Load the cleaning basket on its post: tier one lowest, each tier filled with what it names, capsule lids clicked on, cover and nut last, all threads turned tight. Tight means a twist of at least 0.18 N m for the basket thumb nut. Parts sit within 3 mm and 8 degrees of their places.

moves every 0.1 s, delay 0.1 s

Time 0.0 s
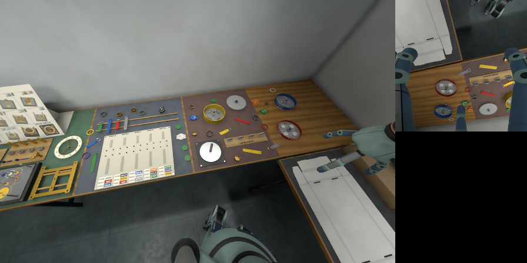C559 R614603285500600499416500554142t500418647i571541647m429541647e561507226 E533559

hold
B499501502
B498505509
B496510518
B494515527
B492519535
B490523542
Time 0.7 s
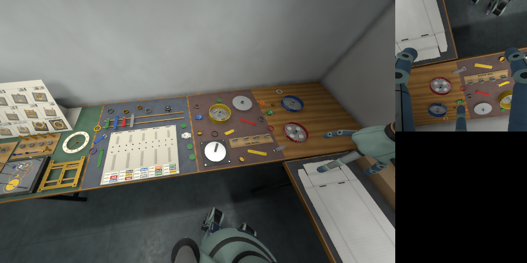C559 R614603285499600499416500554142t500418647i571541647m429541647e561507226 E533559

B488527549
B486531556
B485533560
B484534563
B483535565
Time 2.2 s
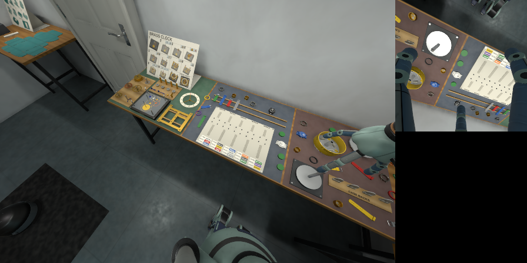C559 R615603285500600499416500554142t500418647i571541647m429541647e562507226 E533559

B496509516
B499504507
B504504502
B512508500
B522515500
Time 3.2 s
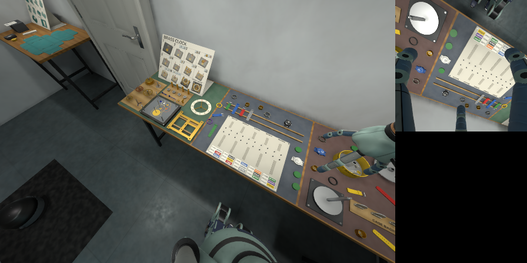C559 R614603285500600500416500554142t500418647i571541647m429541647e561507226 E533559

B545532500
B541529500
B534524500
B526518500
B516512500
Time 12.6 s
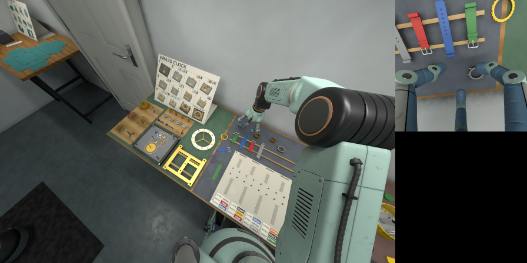C559 R571659353500600499466501594054t500465647i530517646m470517646e562546282 E533559

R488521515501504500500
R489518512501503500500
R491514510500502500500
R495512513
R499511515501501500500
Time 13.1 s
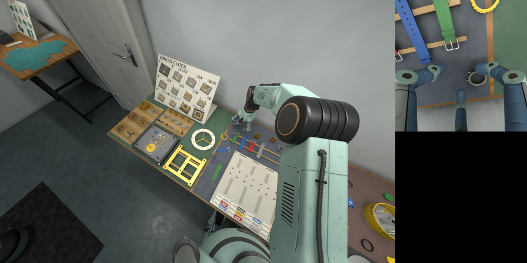C559 R565669360500600499471501596054t500465647i530517646m470517646e559557288 E533559

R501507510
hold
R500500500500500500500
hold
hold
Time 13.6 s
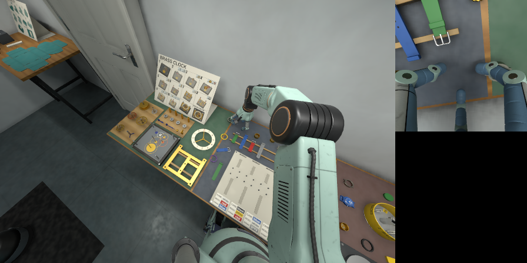C559 R566671364500600500472500596054t500465647i530517646m470517646e559562291 E533559

R500494500
R500490500
R500492500
hold
hold
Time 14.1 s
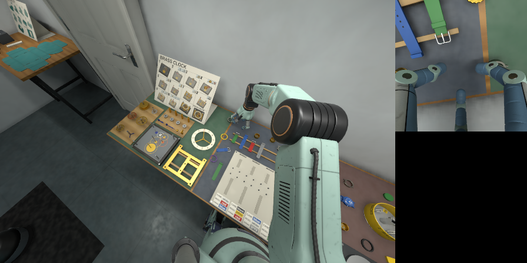C559 R565668364500600500472500596054t500465647i530517646m470517646e558560290 E533559

hold
B499502500
B498508501
B496516501
B494523502
B492528502
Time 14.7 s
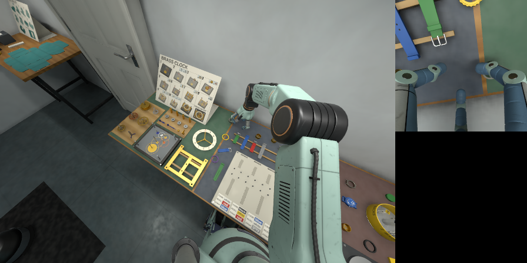C559 R565668364500600500472500596054t500465647i530517646m470517646e558560290 E533559

B492530502
R500500500 B492530502
B493527502
B494522502
B496514502
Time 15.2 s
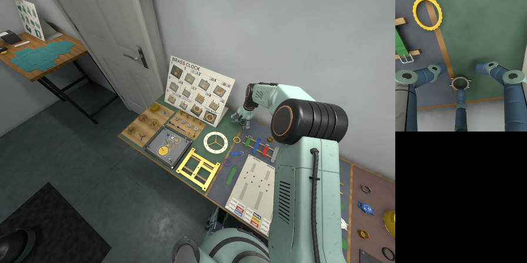C559 R566668364500600500472500596054t500465647i530517646m470517646e559560290 E533559

B498506501
hold
hold
hold
hold
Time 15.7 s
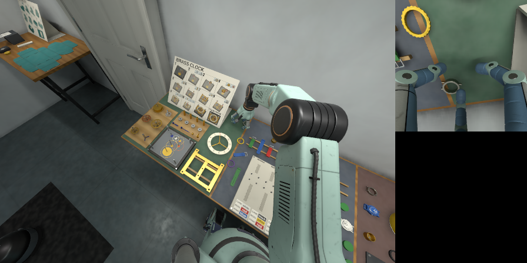C559 R566668364500600500472500596054t500465647i530517646m470517646e558560290 E533559

hold
hold
E499500
E484501
E455504
E421507
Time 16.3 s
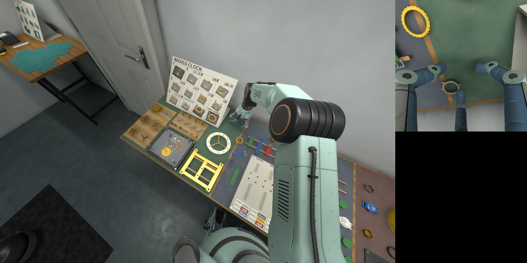C559 R561668366500600500469500595054t500465647i530517646m470517646e557560292 E531559

E394510
E384511
E393510
E421507
hold
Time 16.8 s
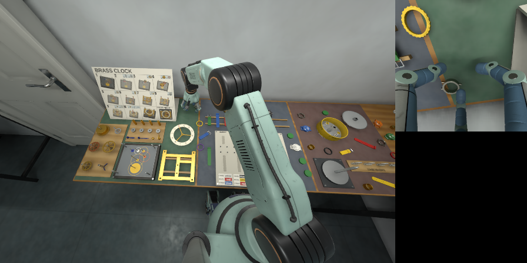C562 R484667379500600500424500565054t500465647i530517646m470517646e518559313 E500562

hold
hold
hold
hold
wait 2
R504500506500483500500
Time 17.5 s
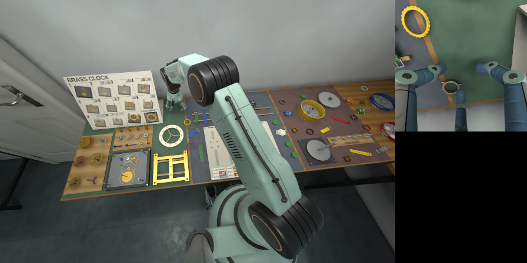C562 R468667377500600500418500557054t500465647i530517646m470517646e509559315 E494563

R507499511500466500500
R508501513500458500500
R508504512500457500500
R508507512500460500500
R507508511501465500500
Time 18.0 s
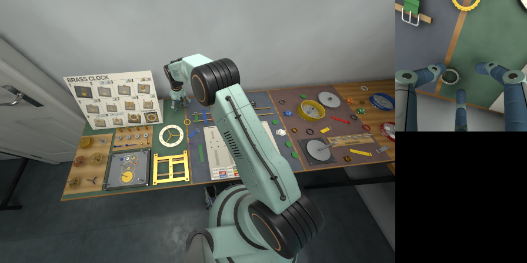C562 R472668382500600500400500496054t500465647i530517646m470517646e511562317 E494563

R504505506501479500500
R502501502
R500500500500499499500
hold
hold
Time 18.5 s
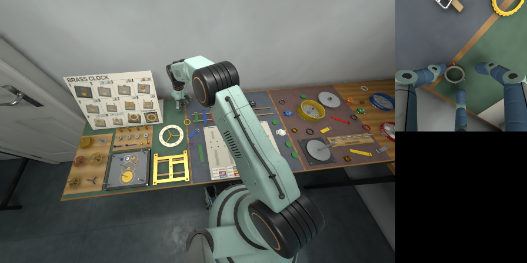C562 R473670385500600500405500470054t500465647i530517646m470517646e511565319 E494563

R498507501500499500500
R496513501500497500500
R497515501
R498513500
R500512500
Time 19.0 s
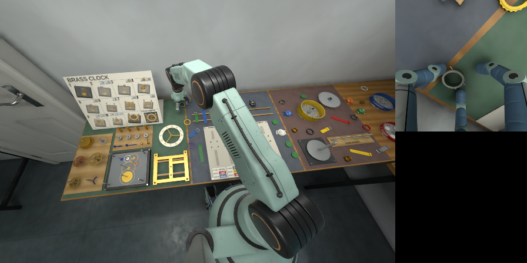C562 R472674385500600500405500468054t500465646i530517646m470517646e510569320 E494563

R500514500t500505500i497499501m503499501
R500515500t500504500
hold
Rt500505500m504498500
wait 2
Rt500502499i498499500
Rt500504499i496498500m503498499
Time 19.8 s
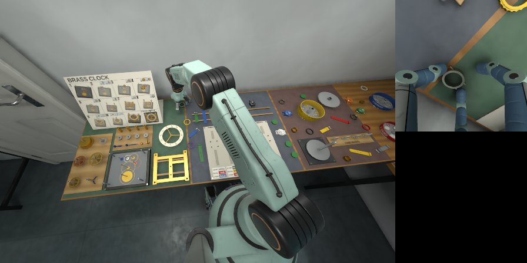C562 R472674386501600500405501468052t500466647i531517646m472516646e510570321 E494563

hold
hold
hold
R499509499500497501500
R500504499500495501500
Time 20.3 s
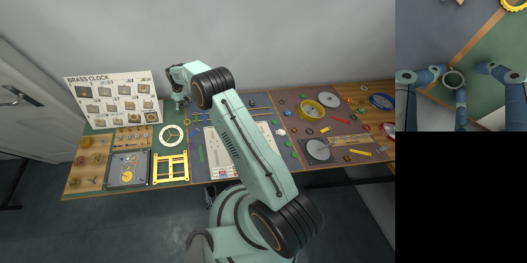C562 R472674386501600500406501467050t500466646i530518645m474515645e510570321 E494563

R502501499500496501500
R503499498500497501500
R503498498t500502500i498498500m501499500
Rt500502500m502499500
hold
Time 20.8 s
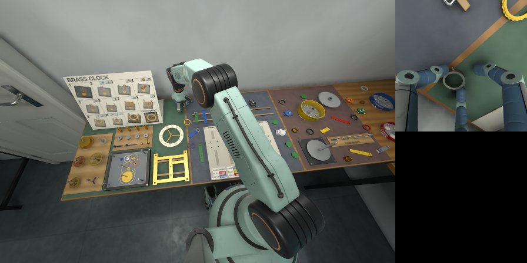C562 R473673384500600500408500461044t500469646i526515646m475515645e511568319 E494563

Rt500502500i499499500m503498500
Rt500503500i498499500
R500502500
R500503500t500503499i498499500m503497499
Rt500503499
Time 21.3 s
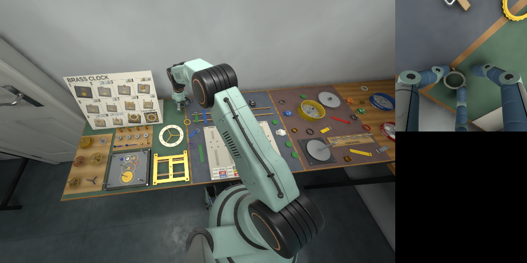C562 R473673384500600500408500461041t500471646i524514645m476515646e511568319 E494563

Ri499499500m503496499
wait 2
R500494500
R500485500
R500478500
R500478500
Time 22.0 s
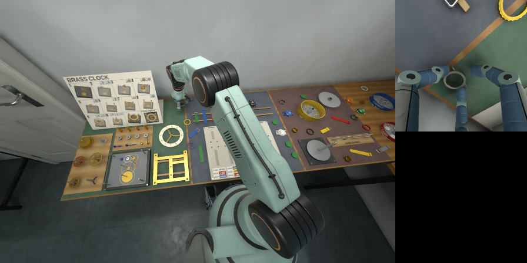C562 R473669384500600500408500461040t500471646i523513645m476515646e511566319 E494563

R500486500
R500495500
hold
hold
B500499500
B500497500
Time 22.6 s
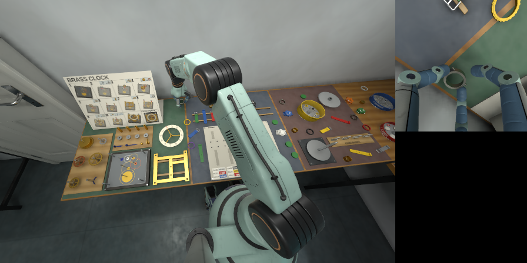C562 R473664384500600500408500461040t500471646i523513645m476515646e512562318 E494563

R500500500 B500494500
B501491500
B501487500
B501484500
B501482500
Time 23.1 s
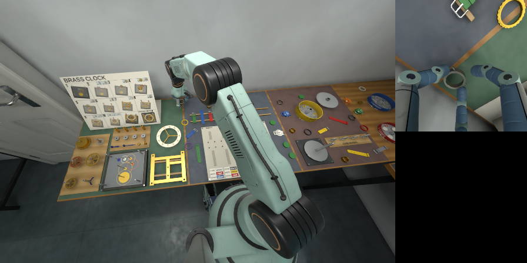C563 R473664384500600500408500461040t500471646i523513645m476515646e511562318 E494563

B501479500
B501476500
B501474500
B501471500
B501469500
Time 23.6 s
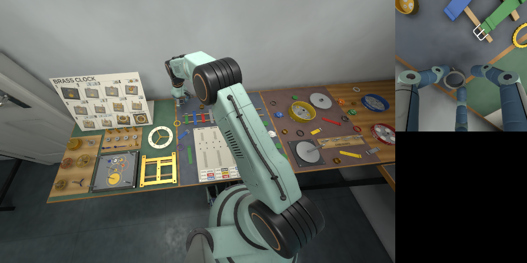C562 R473664384500600500408500461040t500471646i523513645m476515646e510562318 E494563

B501468500
B501467500
B502464500
B502463500
B502462500
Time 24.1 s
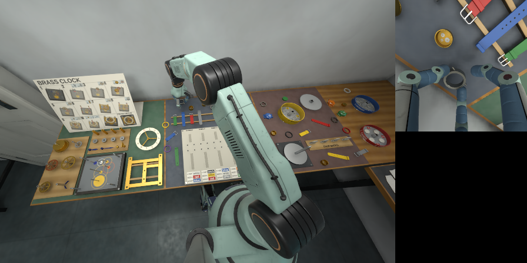C562 R473664384500600500408500461040t500471646i523513645m476515646e510562318 E494563

B502461500
B502461500
B501461501
B501461501
B502461500
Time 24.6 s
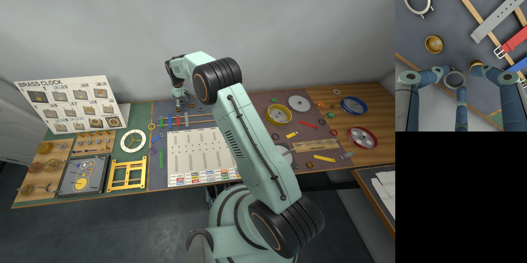C563 R473664384500600500408500461040t500471646i523513645m476515646e510562317 E494563

B502461500
B502462500
B502464500
B501465500
B501466500
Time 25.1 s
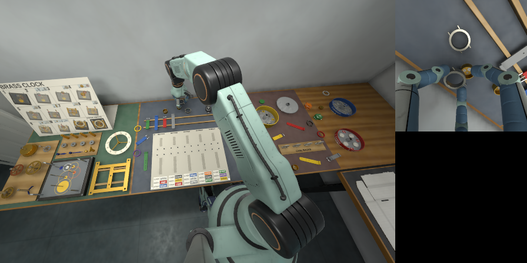C562 R473664384500600500408500461040t500471646i523513645m476515646e510562318 E494563

B501468500
B502470500
B501472500
B501475500
B501477500
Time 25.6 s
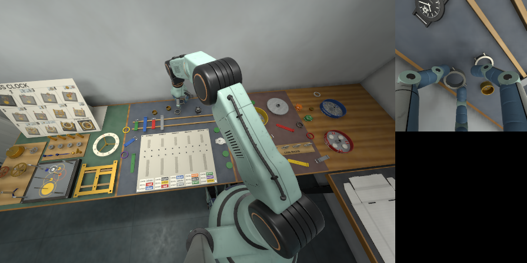C563 R473664384500600500408500461040t500471646i523513645m476515646e511562317 E494563

B501480500
B501482500
B501486500
B500489500
B500492500
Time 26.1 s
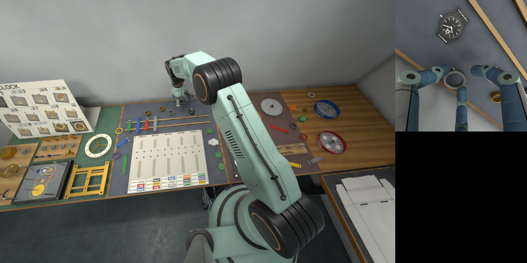C562 R473664384500600500408500461040t500471646i523513645m476515646e511562318 E494563

B500495500
hold
hold
hold
R507498497
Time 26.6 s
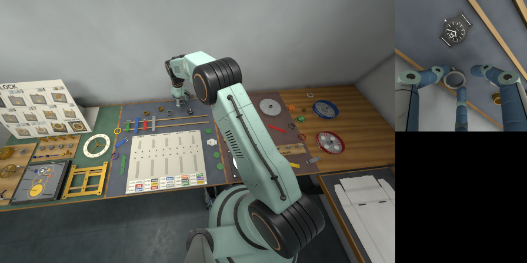C562 R473664384500600500408500461040t500471646i523513645m476515646e512562318 E494563

R518495494500501500500
R531492489500503500500
R542491484500504500500
R551492481500504500500
R555494480500505499500
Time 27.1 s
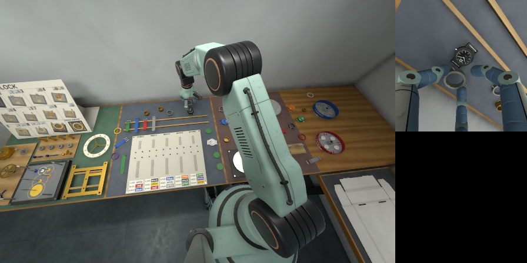C562 R488661379499600500406500465040t500471646i523513645m476515646e519551315 E494563

R557496480500505499500
R557496479499505499500
R557497479499506500500
R557498479500507500500
R557499479500507499500
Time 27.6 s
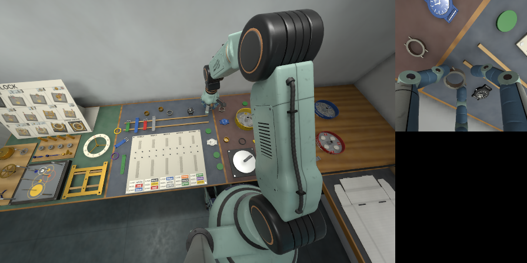C562 R519659368499600500403499475040t500471646i523513645m476515646e534535310 E494563

R557499479499506499500
R557498480499506499500
R558498480500507499500
R558499479500508499500
R556499479499507500500
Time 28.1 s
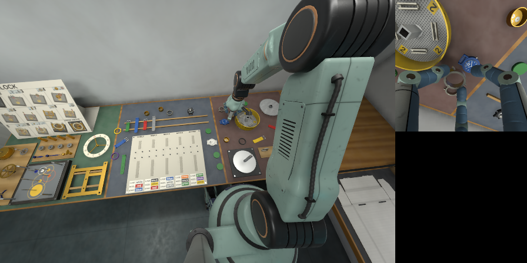C562 R551658356500600501401500488040t500471646i523513645m476515646e549527304 E494563

R556499479499507500500
R557499479500507499500
R557500479500507499500
R557501479500508499500
R557501479499508499500
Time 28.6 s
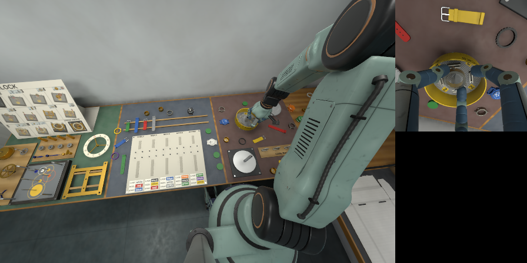C562 R581658345499600500400499502040t500471646i523513645m476515646e564524299 E494563

R557501479499507499500
R557501480500507499500
R557502479500507499500
R556502479500507499500
R556502479500506499500
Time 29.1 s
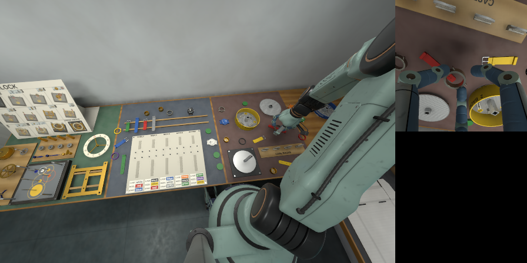C562 R612659334499600500401499515040t500471646i523513645m476515646e579525296 E494563

R557502479499506499500
R557501479499506499500
R557501479500506499500
R557502479500506499500
R557504479500505499500
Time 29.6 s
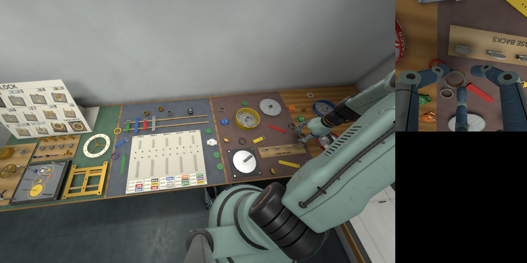C562 R644660323500600500404500527040t500471646i523513645m476515646e596530291 E494563

R556506479500505499500
R554510480500505499500
R550513481500504500500
R540511485
R528508490
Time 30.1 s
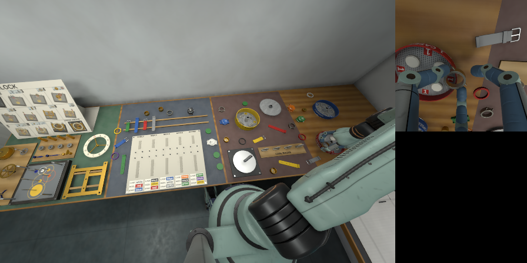C562 R672665312499600500406499535040t500471646i523513645m476515646e614542286 E494563

R513504495
hold
hold
R500500500500500499500
hold
